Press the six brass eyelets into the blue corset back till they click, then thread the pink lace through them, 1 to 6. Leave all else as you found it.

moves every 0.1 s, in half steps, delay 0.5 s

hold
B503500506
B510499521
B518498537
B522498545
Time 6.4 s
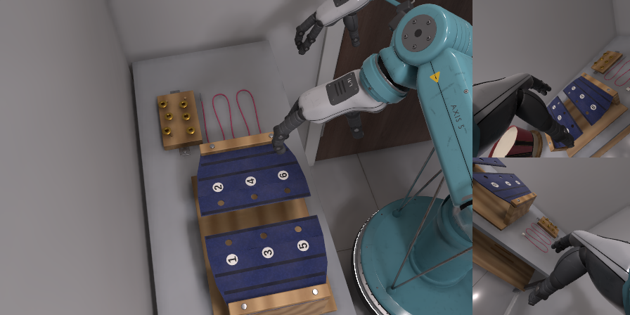C559 R552689434500600500401500488096t515488623i521606624m504606625e637662470 L534650349500600500599500511096t515512623i521394624m504394625e578615282

B520498541
B513499527
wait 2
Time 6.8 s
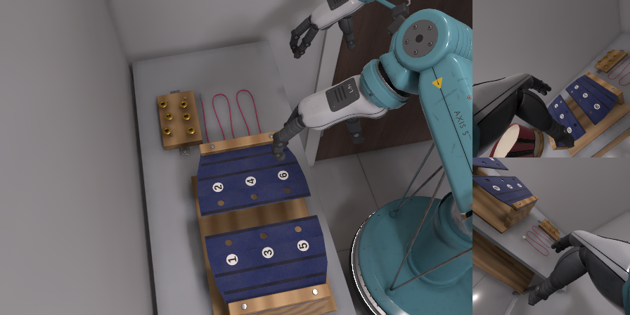C559 R545689428500600500402500483096t515488623i521606624m504606625e627662469 L532650342500600500598500517096t515512623i521394624m504394625e580615278

hold
hold
hold
hold
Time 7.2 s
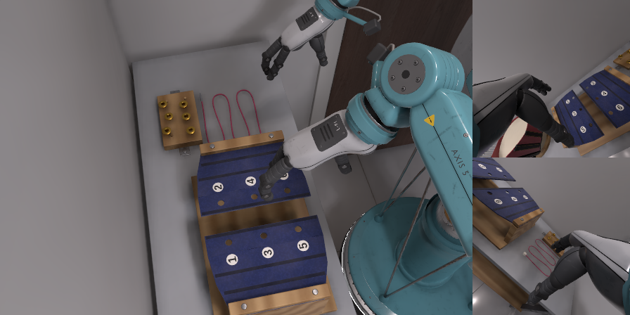C559 R533689418500600500403500474096t515488623i521606624m504606625e613662466 L528650332500600500597500526096t515512623i521394624m504394625e582615272

hold
E507498
E526491
E549483
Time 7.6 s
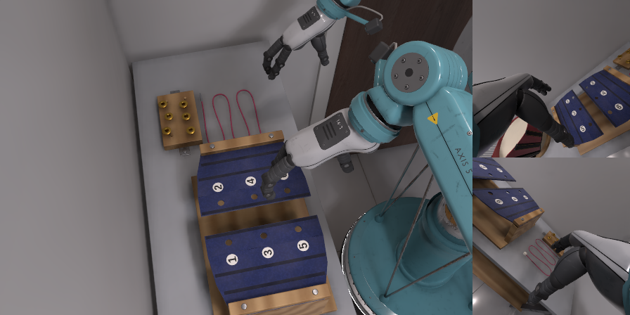C559 R534689419500600500403500474096t515488623i521606624m504606625e614662466 L528650332500600500597500525096t515512623i521394624m504394625e582615272

E560479
E549483
hold
hold
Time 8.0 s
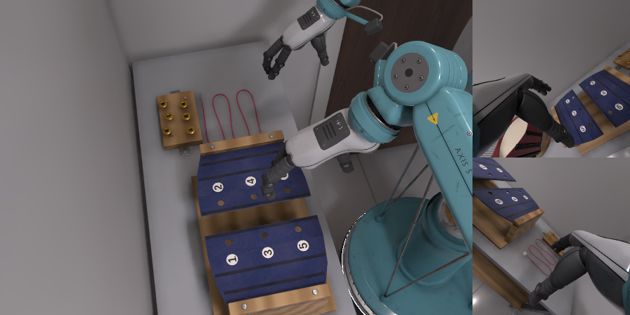C559 R534689419500600500403500474096t515488623i521606624m504606625e614662466 L529650332500600500597500525096t515512623i521394624m504394625e582615272

hold
hold
hold
hold
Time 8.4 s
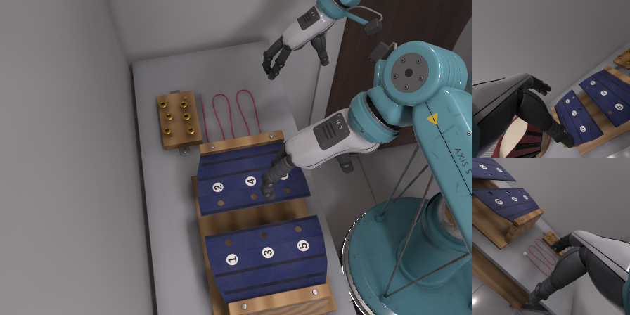C559 R534689419500600500403500474096t515488623i521606624m504606625e614662466 L529650332500600500597500525096t515512623i521394624m504394625e582615272

hold
Lm500503500
Li498500500m500520498
Li496500500m500547483
Li495500500m502555459
Lm502538454
Li498500500m502515468
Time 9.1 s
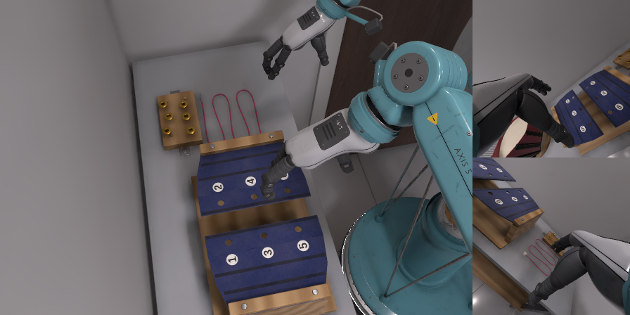C559 R534689419500600500403500474096t515488623i521606624m504606625e614662466 L529650332500600500597500525096t515512623i521394624m504394625e582615272

hold
hold
Lm500500499
Rm500497500
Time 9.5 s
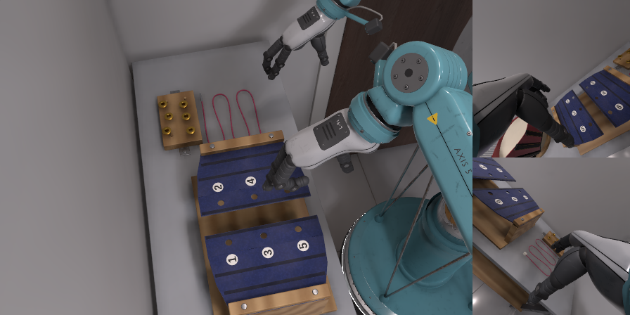C559 R534689419500600500403500474096t515488623i521606624m504606625e614662466 L529650332500600500597500525073t515512623i516395624m506453588e582615272

Ri498500500m500480498
Ri496500500m500453483
Ri495500500m502445459
Rm502462454
Ri498500500m502485468
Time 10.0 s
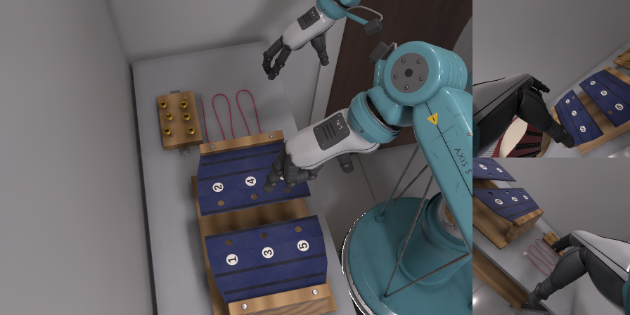C559 R534689419500600500403500474096t515488623i521606624m504606625e614662466 L529650332500600500597500525072t515512623i516394624m506456575e582615272

hold
Rm500499496
Rt500501500i500499500 Lt500499500i500501500
Rt500506501i500493501 L503514516506508498500t500494502i500506502
